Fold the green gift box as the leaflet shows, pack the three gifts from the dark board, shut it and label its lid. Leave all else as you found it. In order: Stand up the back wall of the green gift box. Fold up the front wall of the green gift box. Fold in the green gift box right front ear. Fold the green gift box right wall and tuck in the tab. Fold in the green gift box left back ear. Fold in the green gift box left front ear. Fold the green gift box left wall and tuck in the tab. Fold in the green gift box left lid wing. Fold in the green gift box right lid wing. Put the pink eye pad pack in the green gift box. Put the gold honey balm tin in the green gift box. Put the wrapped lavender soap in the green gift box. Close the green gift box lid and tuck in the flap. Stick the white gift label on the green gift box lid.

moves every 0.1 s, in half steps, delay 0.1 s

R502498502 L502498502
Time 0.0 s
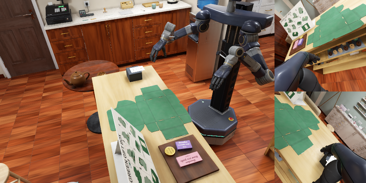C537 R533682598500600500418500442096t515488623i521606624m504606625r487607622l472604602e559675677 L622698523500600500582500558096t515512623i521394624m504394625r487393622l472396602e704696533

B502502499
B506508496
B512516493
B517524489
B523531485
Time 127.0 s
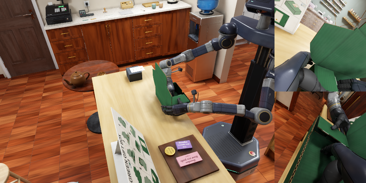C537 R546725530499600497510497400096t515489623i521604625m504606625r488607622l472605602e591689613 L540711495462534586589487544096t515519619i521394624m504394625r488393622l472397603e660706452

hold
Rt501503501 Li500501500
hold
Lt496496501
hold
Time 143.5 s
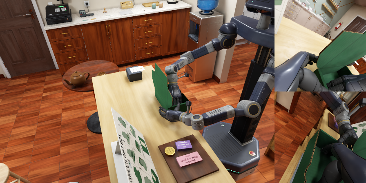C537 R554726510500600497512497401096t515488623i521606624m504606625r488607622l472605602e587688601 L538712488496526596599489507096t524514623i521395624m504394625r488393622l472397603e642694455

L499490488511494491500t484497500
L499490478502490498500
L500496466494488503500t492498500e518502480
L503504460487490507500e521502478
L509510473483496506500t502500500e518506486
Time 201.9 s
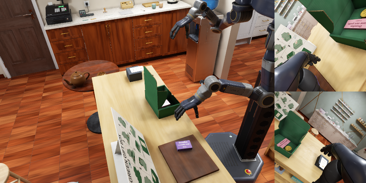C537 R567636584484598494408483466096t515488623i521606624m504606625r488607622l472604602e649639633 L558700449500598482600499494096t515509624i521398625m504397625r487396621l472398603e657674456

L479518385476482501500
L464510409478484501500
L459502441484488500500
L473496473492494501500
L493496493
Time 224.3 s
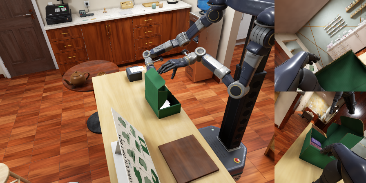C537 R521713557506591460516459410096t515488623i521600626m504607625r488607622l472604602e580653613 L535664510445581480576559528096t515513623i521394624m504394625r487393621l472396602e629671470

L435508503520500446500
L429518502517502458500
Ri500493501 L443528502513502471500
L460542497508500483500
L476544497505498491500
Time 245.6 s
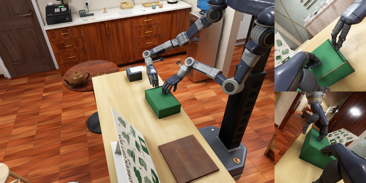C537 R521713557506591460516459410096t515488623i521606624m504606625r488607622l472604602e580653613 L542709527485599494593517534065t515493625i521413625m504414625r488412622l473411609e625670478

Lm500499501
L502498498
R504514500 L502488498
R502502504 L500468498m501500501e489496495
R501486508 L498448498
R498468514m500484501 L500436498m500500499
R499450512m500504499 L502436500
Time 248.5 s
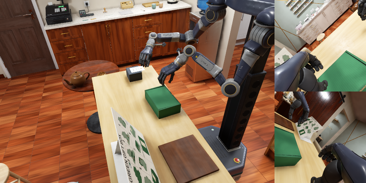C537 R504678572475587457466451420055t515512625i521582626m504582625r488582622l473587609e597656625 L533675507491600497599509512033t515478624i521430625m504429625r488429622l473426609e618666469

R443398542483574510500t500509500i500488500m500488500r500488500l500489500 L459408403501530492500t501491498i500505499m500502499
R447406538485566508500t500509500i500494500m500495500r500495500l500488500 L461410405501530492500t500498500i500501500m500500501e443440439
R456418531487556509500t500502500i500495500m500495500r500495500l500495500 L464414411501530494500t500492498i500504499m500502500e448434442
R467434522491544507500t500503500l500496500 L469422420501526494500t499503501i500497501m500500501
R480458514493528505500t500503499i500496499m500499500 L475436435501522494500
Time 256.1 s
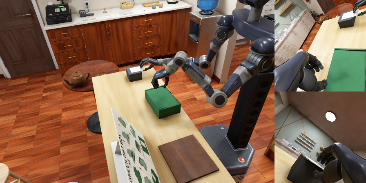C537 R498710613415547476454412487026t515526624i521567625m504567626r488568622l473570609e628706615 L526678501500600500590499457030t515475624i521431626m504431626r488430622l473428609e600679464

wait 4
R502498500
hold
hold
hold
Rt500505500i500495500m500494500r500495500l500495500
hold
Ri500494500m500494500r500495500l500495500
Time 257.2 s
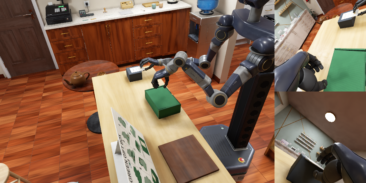C537 R499710613415547476455412487021t515529624i521565626m504564626r488565622l473568609e628706615 L526678501500600500590499457030t515475624i521431626m504431626r488430622l473428609e600679464

Rt500504500i500494500m500494500r500495500l500495500
Ri500494500m500494500r500495500l500495500
Rt500503500i500494499m500494499r500495500l500495500
Rt500504500i500494499m500494499r500495500l500494500
Rt500504500i500495500m500494500r500495500l500494500
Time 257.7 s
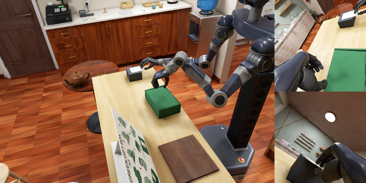C537 R499710613415547476455412487008t515534624i521557625m504556626r488558622l473561609e628706615 L526678501500600500590499457030t515475624i521431626m504431626r488430622l473428609e600679464

Rt500504500m500500499r500495500l500494500
Rt500504500i500502500m500501499r500496500
Rt500504499i500498499m500497499r500493500l500494500
R502498500t501509497i499494498m500495499
R500496500t501515494i499489496m500493498r501496498
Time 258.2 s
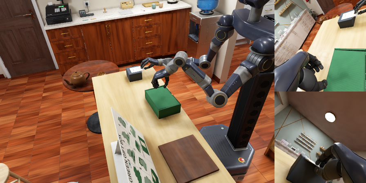C537 R499710613415547476455412487002t515537625i521555626m504554625r487552622l472553610e628706615 L526678501500600500590499457030t515475624i521431626m504431626r488430622l473428609e600679464

R502496500t502517493r501495498
Rm501494498
R502500500i499491497r501496498
Rt501515495r501495498
Rm500494497
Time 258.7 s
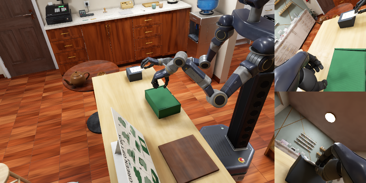C537 R499709613415546476455411487000t516539624i520551625m504552626r488550622l472549609e628706615 L526678501500600500590499457030t515475624i521431626m504431626r488430622l473428609e600679464

R504494500r501496498
R504486500r501495498
R510472501
R516454504
R522442505e516496522
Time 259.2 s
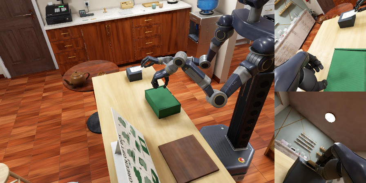C537 R500703613415547476455412487000t515540624i520551625m504551625r488546621l472549609e629706616 L526678501501600500590499457030t515475624i521431626m504431626r488430622l473428609e600679464

R520434504
R516432504
R514432504
R512440501
R510450501
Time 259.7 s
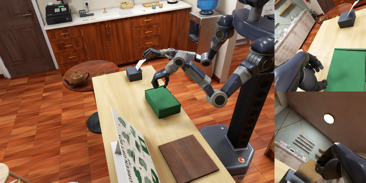C537 R504686615415547476455412487000t515541624i520551625m504551625r488545621l472549609e632704623 L526678501501600500590499457030t515475624i521431626m504431626r488430622l473428609e600679464

R508466501e499488526
R504482500e500492516
hold
hold
hold
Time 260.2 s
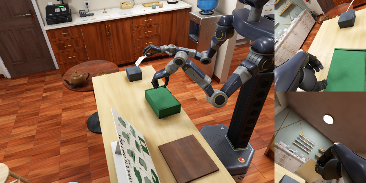C537 R504682615415547476455412487000t515541624i520551625m504551625r488545621l472549609e633702626 L526678501500600500590499457030t515475624i521431626m504431626r488430622l473428609e600679464

R508496467
R512492435500502500500
R512490431
R513492443e503496508
R510494449
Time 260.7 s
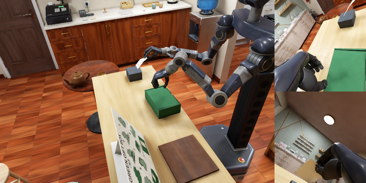C537 R506681602415547477455412488000t515541624i520551625m504551625r488545621l472549609e634703626 L526678501500600500590499457030t515475624i521431626m504431626r488430622l473428609e600679464

R510494451t501513495
R512490445
R516486431
R518488417500498500500
R520492412
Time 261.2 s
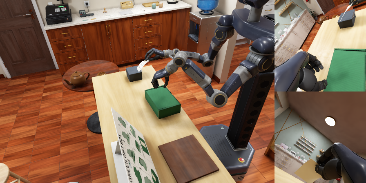C537 R509679584415547476455412488000t515541624i520551625m504551625r488545621l472549609e634707616 L526678501500600500590499457030t515475624i521431626m504431626r488430622l473428609e600679464

R523492406
R525494402
R530496401500498500500e506508444
R532498401e504504462
R531498403500498502500e502502466
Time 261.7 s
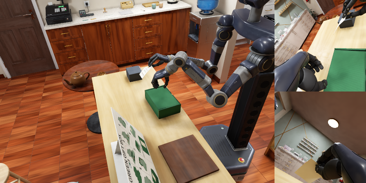C537 R515678558416547475454412487000t515541624i520551625m504551625r488545621l472549609e636711598 L526678501500600500590499457030t515475624i521431626m504431626r488430622l473428609e600679464

R534498401500496502500e504502462
R536502399500496500500
R540510394500496500500t500512495
R545514392500494500500
R543518404500494500500
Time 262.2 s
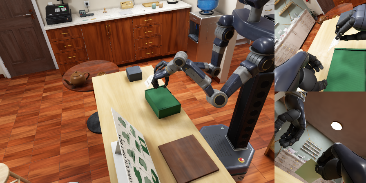C537 R524680530417547472455412485000t515540624i520551625m504551625r488545621l472549609e637711588 L526678501500600500590499457030t515475624i521431626m504431626r488430622l473428609e600679464

R537516426500496502500
R523510456
R510502485500498500500
hold
hold
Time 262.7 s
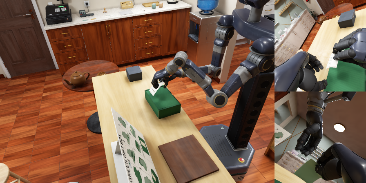C537 R529682519417547470456412484000t515540623i520551625m504551625r488545621l472549609e637711586 L526678500500600500590499457030t515475624i521431626m504431626r488430622l473428609e600679464

hold
hold
hold
R502500502
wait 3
R504514500
R506530501
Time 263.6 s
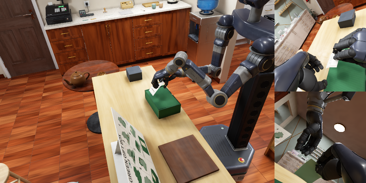C537 R529682519417547470456412484000t515540623i520551625m504551625r488545621l472549609e638711587 L526678501500600500590499457030t515475624i521431626m504431626r488430622l473428609e600679464

R506540501
R508546501
R518550504
R525546509m501494497
R527540511
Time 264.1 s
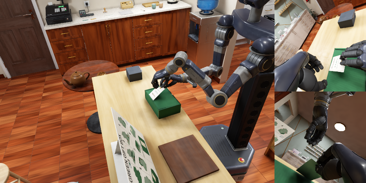C537 R532696520417547470456412484000t515540623i520551625m504550625r488545621l472549609e644712590 L526678501500600500590499457030t515475624i521431626m504431626r488430622l473428609e600679464

R525536511
R521530508
R517522506
R511518505
R508514503
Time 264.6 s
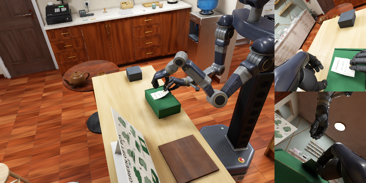C537 R537704522417547470456412484000t515540623i520551625m505550625r488545621l472549609e648712594 L526678501500600500590499457030t515475624i521431626m504431626r488430622l473428609e600679464

R504508502
hold
hold
hold
R500490502500492500500t499512496
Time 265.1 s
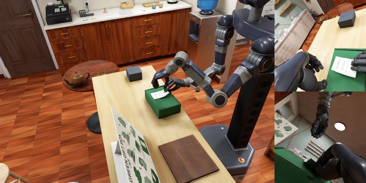C537 R537705522417547470456412484000t515540624i520551625m505550625r488546621l472549609e649712594 L526678501500600500590499457030t515475624i521431626m504431626r488430622l473428609e600679464

R500480504500486500500
R500478504500486500500
R502484504500488500500
R504496504
R506508505
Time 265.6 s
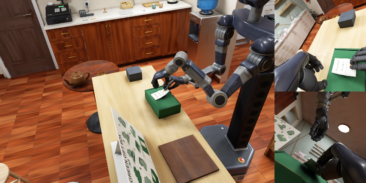C537 R537701522421547462457412479000t515540624i520551625m505550625r488545621l472549609e650712595 L526678501500600500590499457030t515475624i521431626m504431626r488430622l473428609e600679464

R506516503
R506518503
R506512503
hold
R502500500
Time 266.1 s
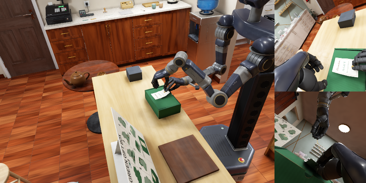C537 R538705523421547462458412479000t515540624i520551625m505550625r488546621l472549609e651712595 L526678501500600500590500457030t515475624i521431626m504431626r488430622l473428609e600679464

hold
hold
L493510523
L483522546
L477536562
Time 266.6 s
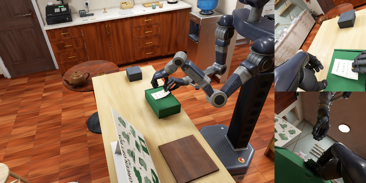C537 R538705523421547462458412479000t515540624i520551625m505550625r488546621l472549609e651712595 L524681505501600500590499457030t515475624i521431626m504431626r488430622l473428609e599679467

L478546566
L486552553
L494554534
L502560516502500502500
L506564505
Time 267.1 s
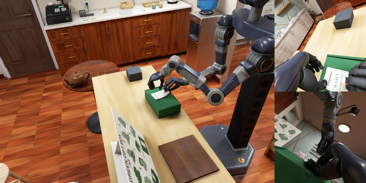C537 R538705523421547462458412479000t515540624i520551625m505550625r488546621l472549609e651712595 L521696517500600500590500457030t515475624i521431626m504431626r488430622l473428609e601685473

L506552501
L504538500
L504530500
L502524502
L504516502
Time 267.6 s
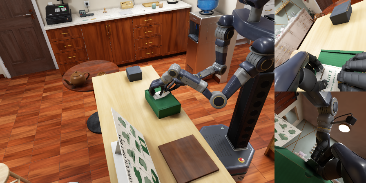C537 R538705523421547462457412479000t515539624i520551625m505550625r488547621l472549609e651712595 L521706517500600500590500457030t515476624i521431626m504431626r488430622l473428609e606690473

Rm500496497r500497498 L504512500
Rt500513495i500494497 L502510500
hold
hold
Ri500496498m500497499r501495498 Lt501499500
hold
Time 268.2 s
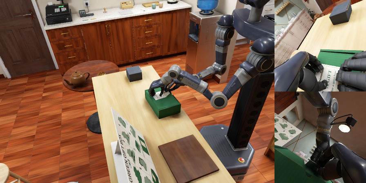C537 R538705523421547462457412479000t515538624i520549624m504549624r487548621l472549609e651712595 L521707517499600501590501457030t515476624i521431625m504431625r488430622l473428609e606690473

hold
R502494502t500507498i500498499m500499499r501498499 Lm500498500
Rt501500500i499500500m500500499r501500500 Li501499500
R502492502t500499500i500502500m500502500r500502500l500502500 Lm500498501
R504490502t500498500i500503500m500503500r500503500l500503500
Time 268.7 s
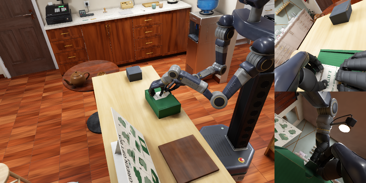C537 R538705523421547462457412479000t515537625i520550624m504550624r487548622l472549609e651712595 L521707517499600501590501457030t515476624i521432625m504431625r488430622l473428609e606690473

R504490502t500497499i500505500m500505500r500504499l500505500 Li500498500
Rt500494499i500510501m500510501r500508500l500512500
R511494507t500495499i500510501m500510501r500512500l500511500
R523492511t500497499r500511500l500507500
R536492518m500504500l500506500 Lt499499500
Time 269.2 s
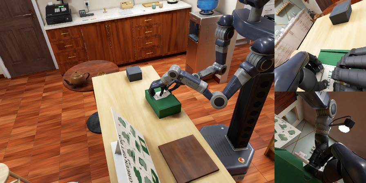C537 R540703524421547462457412479021t515525625i520562625m504562625r487561621l473562609e652712596 L521707518499600501590501457030t517476624i521431625m504432625r488430622l473428609e606690473

R552490524 Lm499497502
R569482534t500504498l500503500 Lt498498500i499498501m499496502
R582472540t500505498
R583464546t499507498e582474540 Lt495497500i500501500m500499500
R573464549500500498500t499506499i500501500 Lm501501499
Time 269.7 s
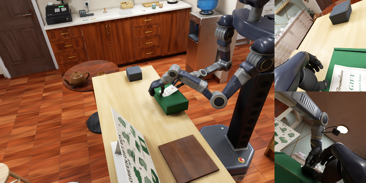C537 R557698532420547462458412480020t515528623i521563625m504563625r487564621l473566609e669707606 L521707518500600500590500457032t517476625i521429626m503429626r488430622l473428609e606690473

R545474545503500492500t500504500 Lm501502499
R520484539505500491500 Lt496499500
R510488535505500491500
R510488535505498491500t500499500
R508484537505498491500t500499501e550476415 Lt496499499
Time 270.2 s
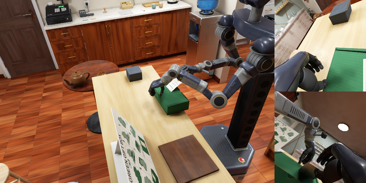C537 R565693544424554463451416476017t515532623i521563625m504563625r487564621l473566609e686701599 L521706518500600500590500457030t516475625i521430625m504431626r488430622l473428609e606690473

R503482545508500485500t500498501e532480397 Lt495499499
R497482558510500479500t500498501e503492408
R494486566511500475500 Lt495500500
R492484570513500475500
R487484577515500472500
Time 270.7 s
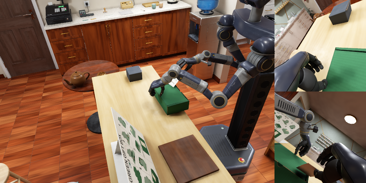C537 R565689559436571469437429469019t515529624i521563625m504563625r487564621l473566609e683701579 L521707518500600501590500457029t516475624i521430625m504431626r488430622l473428609e606690473

R482484583516500468500t500499500
R482484587516500464500
R478486586518500464500
R474488584518500464500
R472486581518500464500e351486608 Lt495500500
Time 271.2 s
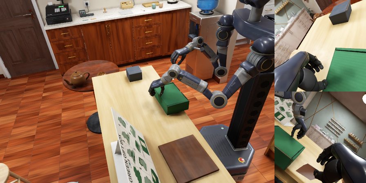C537 R560686583462591482418458461020t515528624i521563625m504563625r487564621l473566609e644712596 L521707518500600500590500457030t515476624i521430625m504431626r488430622l473428609e606690473

R471486579518500464500e371466606 Lt495500500
R471490575518500466500e397456589
R481492546512500479500e438468551
Lt495500500
R500498498
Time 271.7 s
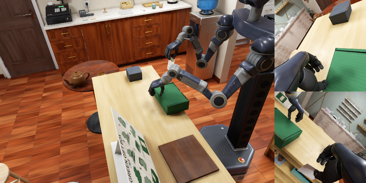C537 R556684599485599492411483458020t515528624i521563625m504563625r487564621l473566609e623704614 L521707518500600500590500457031t515476624i521430625m504431626r488430622l473428609e606690473

hold
R500500498500500500500
R500500498
Rt501501500
hold
